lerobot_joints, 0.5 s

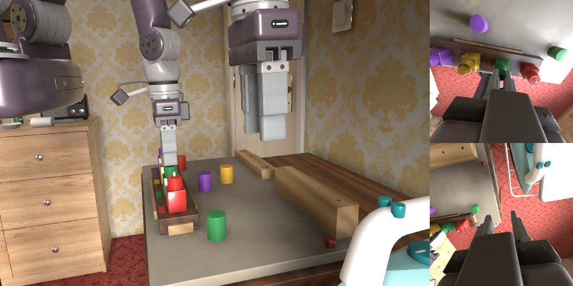R joints 21 14 38 95 0 32 -21, 405 -323 229, 2 -1 -100, 0 -100 1, 42. L joints -42 33 31 102 0 14 42, 316 -43 126, 1 0 -100, -1 -100 0, 14. Torso joints 808. Base. Camera 262 -658 291, 23 95 -22, 97 -25 -4
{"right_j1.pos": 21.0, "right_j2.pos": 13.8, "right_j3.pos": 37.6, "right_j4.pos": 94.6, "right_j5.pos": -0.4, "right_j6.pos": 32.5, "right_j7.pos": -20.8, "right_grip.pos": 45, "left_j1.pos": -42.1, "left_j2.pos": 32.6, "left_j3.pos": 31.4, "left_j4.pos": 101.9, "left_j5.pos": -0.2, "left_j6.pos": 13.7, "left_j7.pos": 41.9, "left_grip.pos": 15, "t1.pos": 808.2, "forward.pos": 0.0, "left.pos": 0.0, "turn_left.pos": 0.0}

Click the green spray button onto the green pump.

{"right_j1.pos": 21.1, "right_j2.pos": 13.6, "right_j3.pos": 37.6, "right_j4.pos": 94.7, "right_j5.pos": -0.4, "right_j6.pos": 32.5, "right_j7.pos": -20.9, "right_grip.pos": 45, "left_j1.pos": -42.1, "left_j2.pos": 31.3, "left_j3.pos": 31.2, "left_j4.pos": 102.8, "left_j5.pos": 0.1, "left_j6.pos": 14.3, "left_j7.pos": 41.7, "left_grip.pos": 0, "t1.pos": 807.7, "forward.pos": 0.1, "left.pos": 0.0, "turn_left.pos": 0.0}
